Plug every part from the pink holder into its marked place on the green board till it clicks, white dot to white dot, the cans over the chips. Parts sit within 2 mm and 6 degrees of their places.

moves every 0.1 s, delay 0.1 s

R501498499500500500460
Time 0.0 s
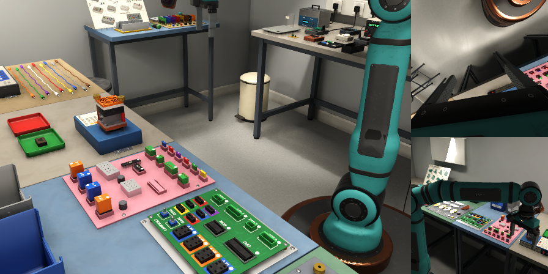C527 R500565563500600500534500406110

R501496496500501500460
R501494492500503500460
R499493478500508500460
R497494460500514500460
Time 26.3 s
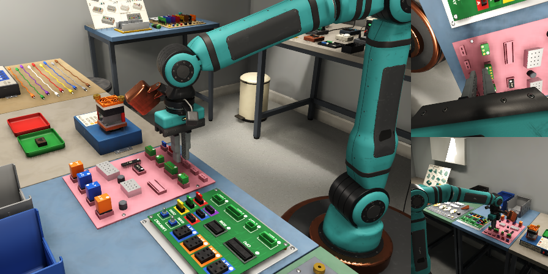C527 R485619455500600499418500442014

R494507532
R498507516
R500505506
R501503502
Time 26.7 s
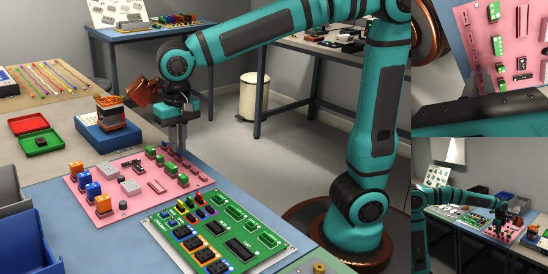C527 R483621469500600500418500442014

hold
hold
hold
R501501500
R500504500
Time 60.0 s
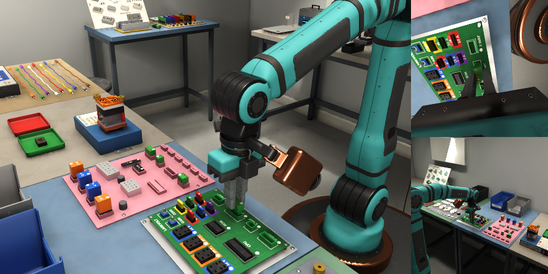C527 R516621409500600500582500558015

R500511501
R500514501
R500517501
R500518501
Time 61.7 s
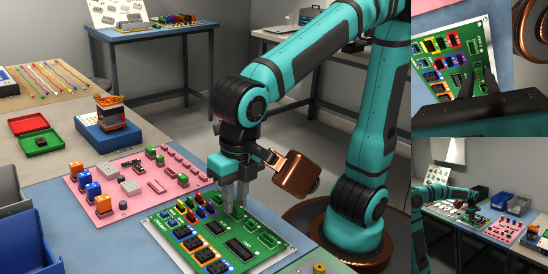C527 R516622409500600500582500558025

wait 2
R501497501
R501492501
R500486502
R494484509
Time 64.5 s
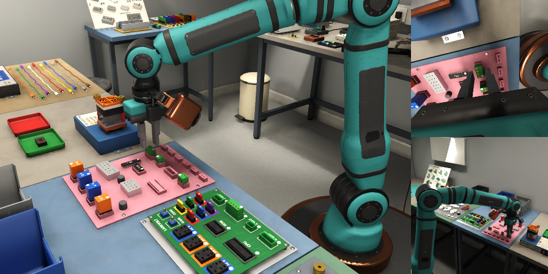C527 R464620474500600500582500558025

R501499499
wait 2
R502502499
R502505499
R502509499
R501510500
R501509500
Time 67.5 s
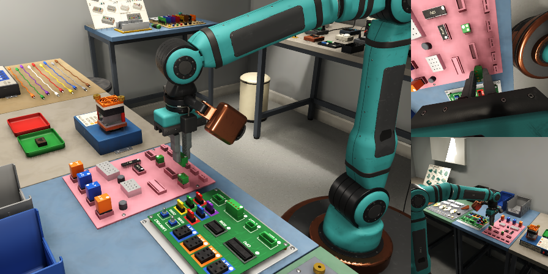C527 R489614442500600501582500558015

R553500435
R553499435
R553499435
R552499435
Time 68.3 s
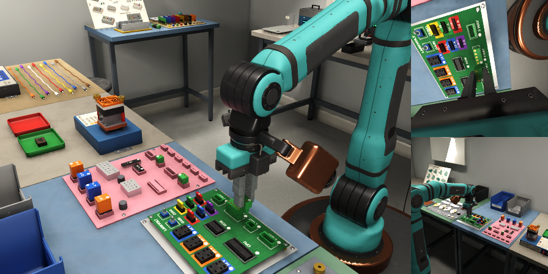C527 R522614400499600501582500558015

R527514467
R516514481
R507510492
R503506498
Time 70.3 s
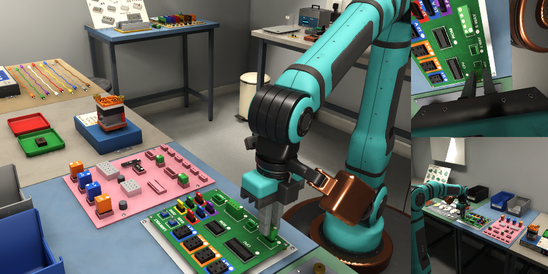C527 R530620388500600500582500558015

R501504501
R501506501
R500508501
R500511501
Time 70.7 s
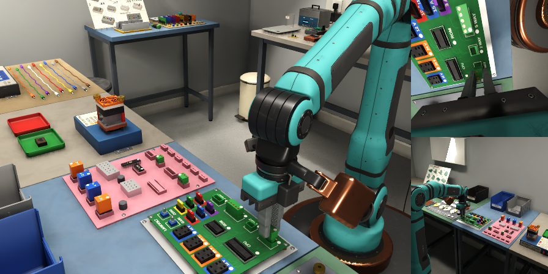C527 R531621389500600500582500558015

R500513501
R500515501
R500515501
R500515501
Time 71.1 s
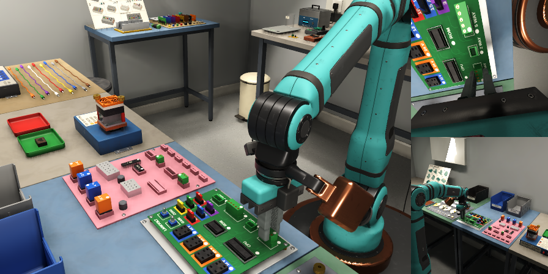C527 R531623389500600500582500558016

hold
R500510501
R500505501
R500501501
R500498501
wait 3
R500497501500500501510
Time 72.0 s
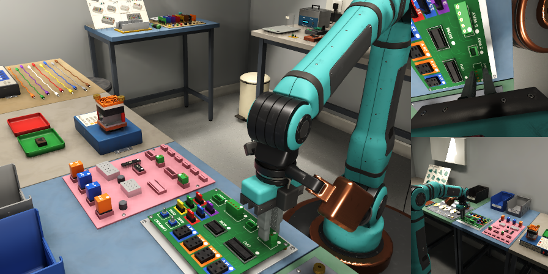C527 R530623389500600500582500558015

hold
hold
R501499501
hold
R501499501
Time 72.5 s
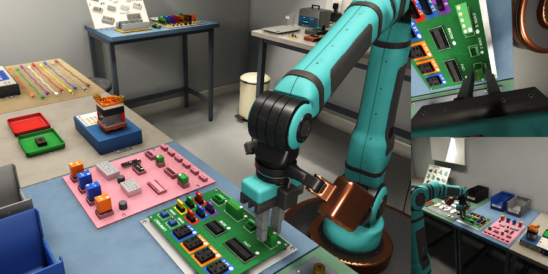C527 R530622389500600500582500558025

R501495501
R501488501
R497484505
R491484512
R481488524
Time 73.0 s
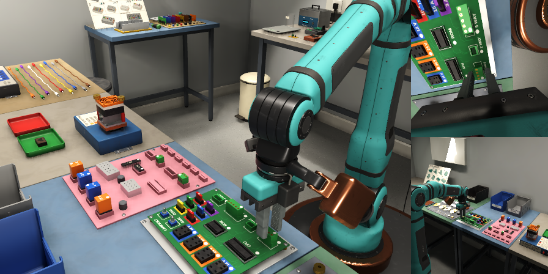C527 R530620389499600500582500558025

R469493539
R458497551
R451498560
R448499563
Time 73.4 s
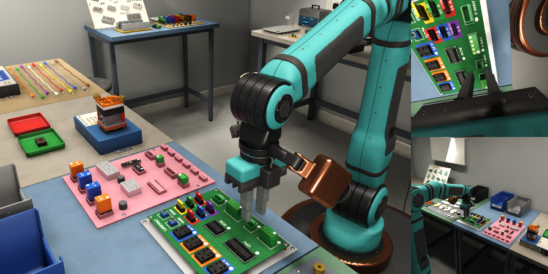C527 R522617399500600500582500558025

R447499564
R447499564
R447499564
R451500561
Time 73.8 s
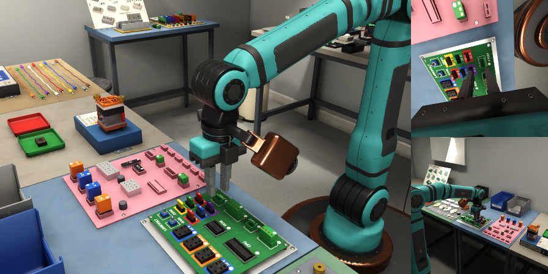C527 R505617419500600499581500558025

R456503554
R467505541
R479507526
R490507513
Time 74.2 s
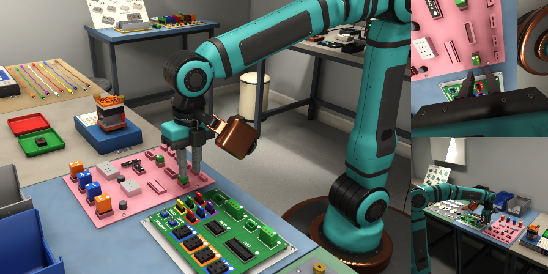C527 R490618437500600499582500558025

R497505505
R499503502
hold
hold
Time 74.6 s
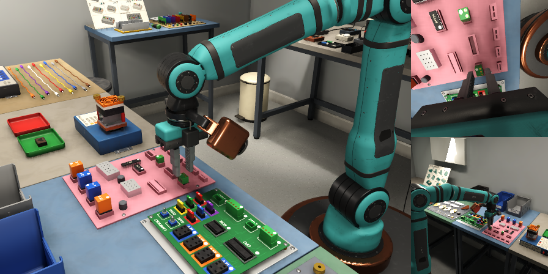C527 R488620440500600500582500558025

R501499500
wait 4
R501499500
hold
hold
R501502500
R501505500
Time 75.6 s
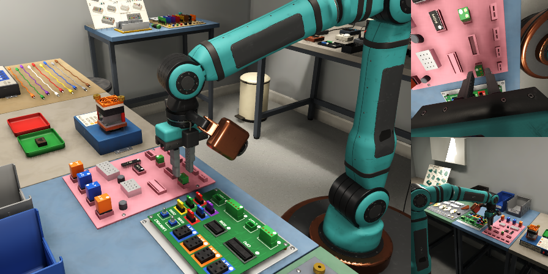C527 R487621440499600500582500558025

R501508500
R501510500
R501509500
R501507500
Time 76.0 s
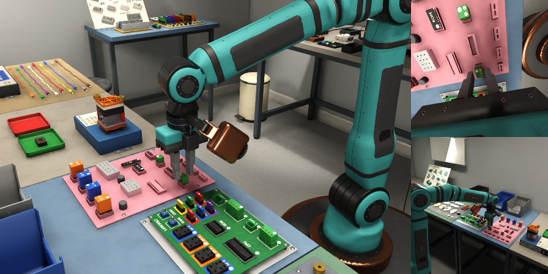C527 R488623440499600500582500558025

hold
hold
hold
R500499500500500500474
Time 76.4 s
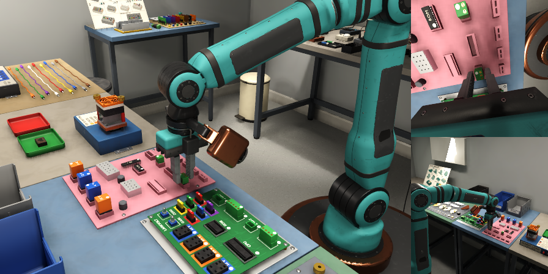C527 R488625440499600500582500558025

hold
hold
hold
hold
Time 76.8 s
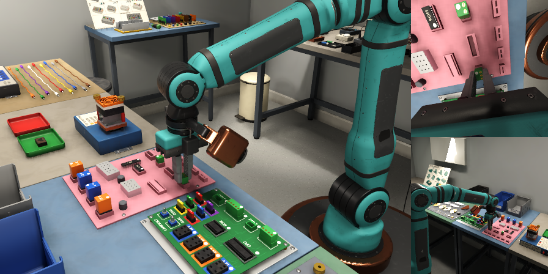C527 R487625439500600500582500558015

hold
R501491501
R502483500500502500500
R503472499500510500500
R506469496500521500500
R509475492500537500500
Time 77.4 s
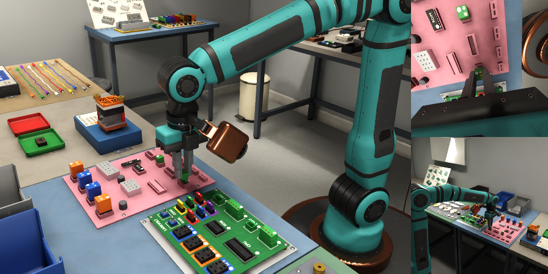C527 R488621439500600500583500556015

R513485489500551500500
R515494487499561500500
R515498487499565501500
R516499486499567501500
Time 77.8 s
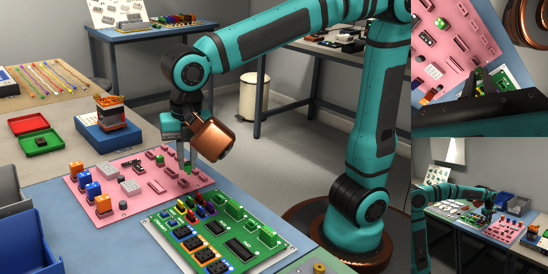C527 R491615436500600501600500510015

R516499486500568501500
R517499486500569500500
R517499486500569500500
R516499486499568500500
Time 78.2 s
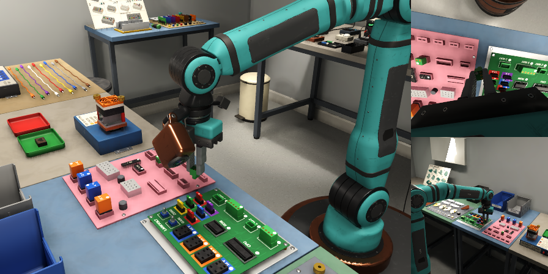C527 R496615432500600501579500438015

R516499486499568501500
R516499486500568501500
R516499486500568501500
R516499486500568500500
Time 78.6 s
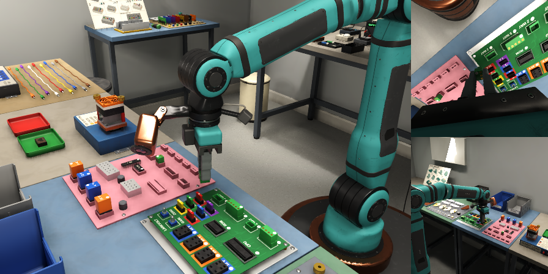C527 R501615427500600500514500401015

R516500486500567500500
R515503488500561500500
R513507489500552500500
R509510493500536500500
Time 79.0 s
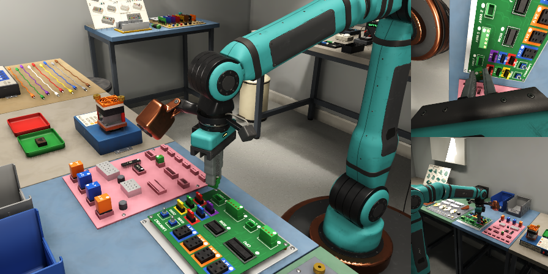C527 R506615422500600500442500418015

R505511496500521499500
R503509499500509499500
hold
R501502501500501500500
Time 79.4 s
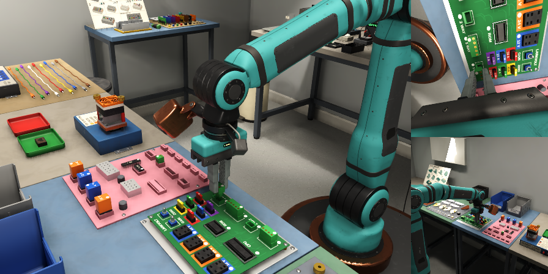C527 R508619420500600500419500441015

hold
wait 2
R501500500
hold
R501502500
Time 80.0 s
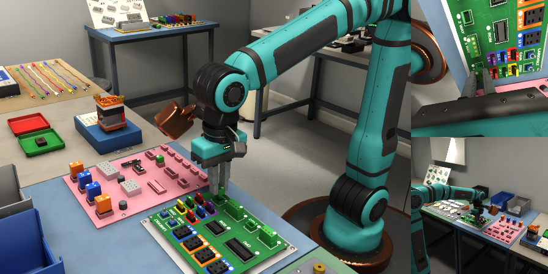C527 R508620420500600500419500442015

R500504500
R500506501
R500508501
R501510501500501501500
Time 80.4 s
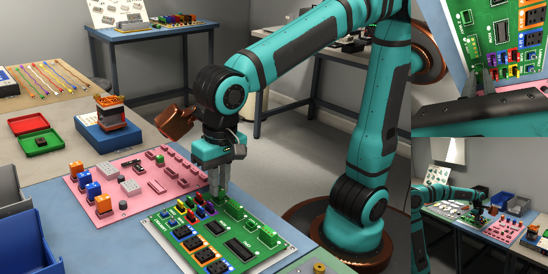C527 R508621420500600500419501442015

R501513500
R501515500
R501515500
R500515500500500500500
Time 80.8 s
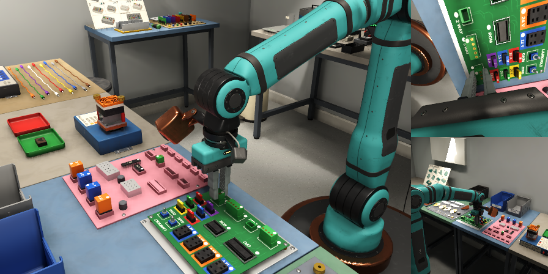C527 R508623420500600500418500442015

hold
R501510500
R501505500
R501501500
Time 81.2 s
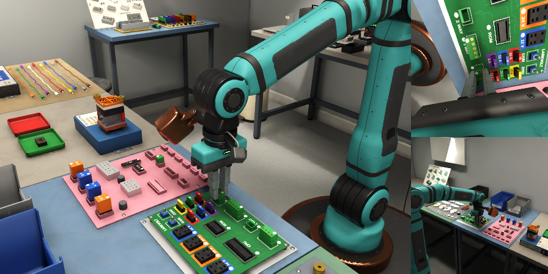C527 R508623420500600500418500442015

R501498500
hold
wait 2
R501497500500500500510
hold
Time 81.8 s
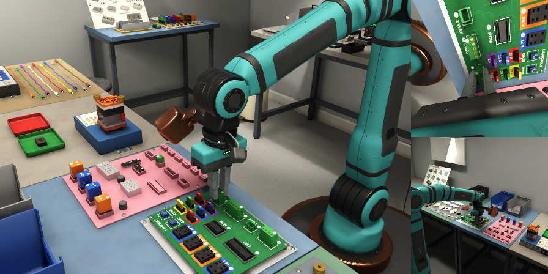C527 R508623420500600500418500442015

hold
hold
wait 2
R500495501
R500489501
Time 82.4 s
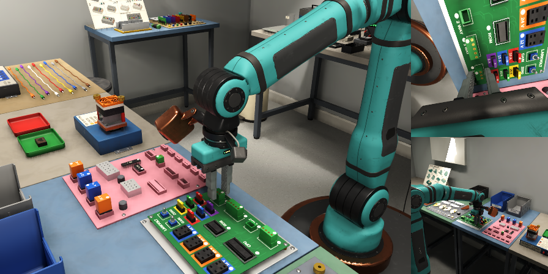C527 R508622420500600500418500442025

R499485503500495500500
R496485506500487500500
R490489513500473500500
R483494521500458500500
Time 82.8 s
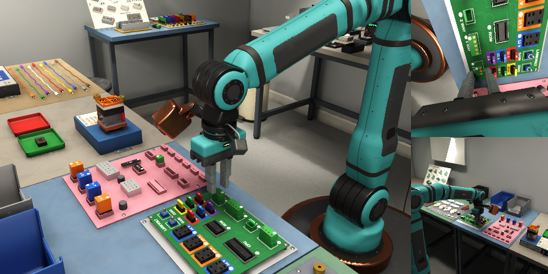C527 R507618421500600500423500436025

R478497527500445500500
R475498530500438500500
R474498531500435500500
R474499531500434500500
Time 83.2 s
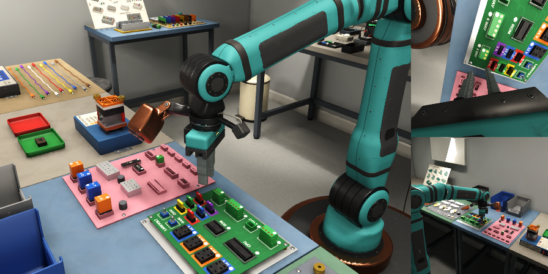C527 R500617429500600500472500404025

R474499531500434500500
R474499531500434500500
R474498531500434500500
R474499531500434500500
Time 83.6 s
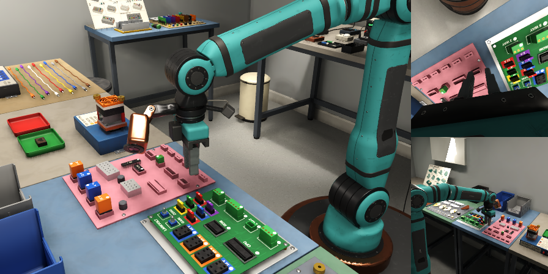C527 R491617439500600501544500410025

R474499531500434500500
R474499531500434500500
R474499531500434500500
R474499531500434500500
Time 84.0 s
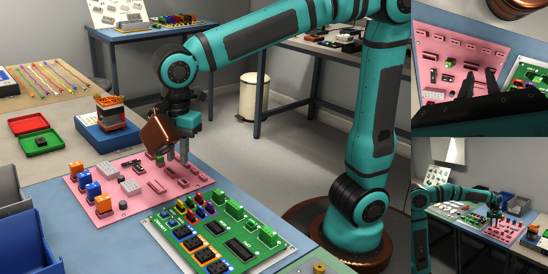C527 R483617449500600500593500464025

R474499531500435500500
R477501528500440500500
R480503525500448500500
R486506518501463500500
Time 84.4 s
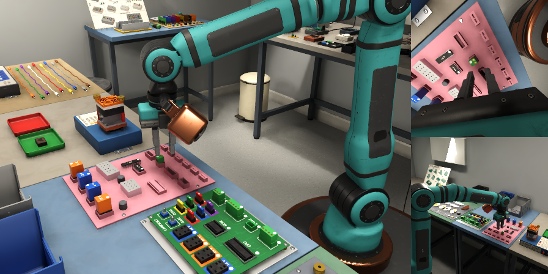C527 R474618459500600499594501534025

R492508511501477500500
R497506505
R500504501
hold
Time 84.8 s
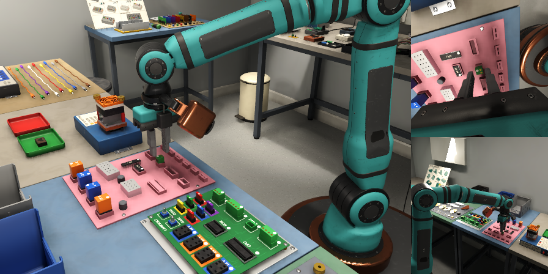C527 R471620463500600500582500558025

hold
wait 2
R501502500
R501505500
R501508500
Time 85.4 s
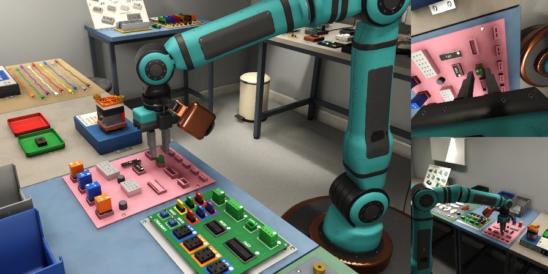C527 R471621462500600500582500558025

R501509500
R501508500
R501506500
R501504500
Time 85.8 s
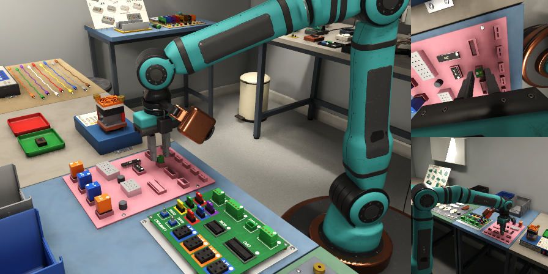C527 R471624462500600500582500558025

hold
hold
hold
R501499500500500500474
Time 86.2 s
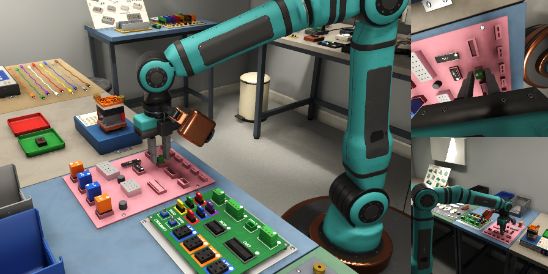C527 R471625462500600500582500558025

hold
hold
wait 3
R501491500
R502482499500502500500
